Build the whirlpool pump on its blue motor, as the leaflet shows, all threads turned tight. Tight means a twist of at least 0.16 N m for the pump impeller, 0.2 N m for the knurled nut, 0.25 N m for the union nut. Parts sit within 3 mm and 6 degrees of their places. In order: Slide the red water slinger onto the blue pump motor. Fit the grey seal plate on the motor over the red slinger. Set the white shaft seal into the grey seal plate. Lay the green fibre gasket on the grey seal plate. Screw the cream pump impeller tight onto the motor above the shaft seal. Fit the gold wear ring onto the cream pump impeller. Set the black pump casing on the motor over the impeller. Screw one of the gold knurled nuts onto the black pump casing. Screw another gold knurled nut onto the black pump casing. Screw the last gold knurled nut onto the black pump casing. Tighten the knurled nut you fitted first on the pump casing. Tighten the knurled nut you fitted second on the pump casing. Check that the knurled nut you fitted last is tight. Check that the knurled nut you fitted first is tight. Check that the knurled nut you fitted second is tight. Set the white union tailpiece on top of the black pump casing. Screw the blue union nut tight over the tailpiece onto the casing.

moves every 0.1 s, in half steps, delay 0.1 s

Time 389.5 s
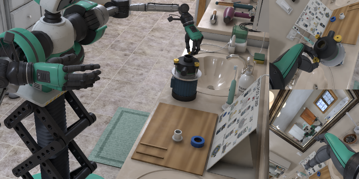C531 R472618490573504568568493427096t515488623i521606624m504606625r487607622l472604602e386693502 L585708706502600500445501583017t515470624i524438626m507438625r490457556l478458551e490659723

L497498501t502478492i498514495m499509496
Lt502475490i498516494m499511495
L497498501500506500500t503470488i497518493m499513494
L497500501500532500500
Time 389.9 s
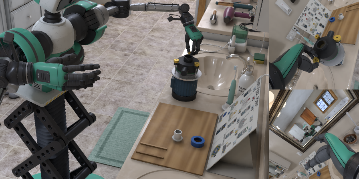C531 R472618490573504568568493427096t515488623i521606624m504606625r487607622l472604602e386693502 L584708706502600500445501584017t515469624i524438626m506438625r490457556l478458551e490659723

L497498501502556501500t503471488
L499498502502548501500
hold
Lt502474490i497517494m500511495
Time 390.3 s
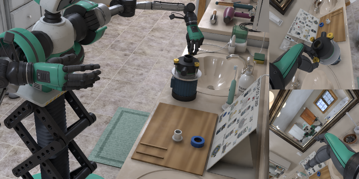C531 R473618489573504568568493427096t515488623i521606624m504606625r487607622l472604602e386693502 L585708706502600500471501596016t516469624i524437626m506438625r490457556l478458551e498654718

L497498501500500500500t502473488i497518493m500512494
L497498501500506500500t502471488
L498498504502532501500
L498496504502558501500i497519493m500513494
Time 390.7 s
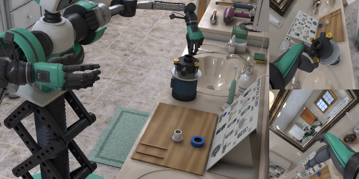C531 R472618490573504568568493427096t515488623i521606624m504606625r487607622l472604602e386693502 L584708706502600499475501597016t515469624i524437626m506438625r490457556l478458551e499654717

L499498502502548501500
hold
Lt502475490i498518494m500511495
L497498503t502473489i498519493m500512494
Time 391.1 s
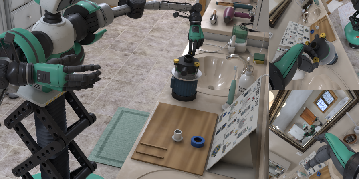C531 R472618489573504568568493427096t515488623i521606624m504606625r487607622l472604602e386693502 L585708706502600500501500600017t515469624i523437626m506438625r490457556l478458551e509651709

Lt502472488m500513494
hold
L497498501500504500500
L497496503500518500500
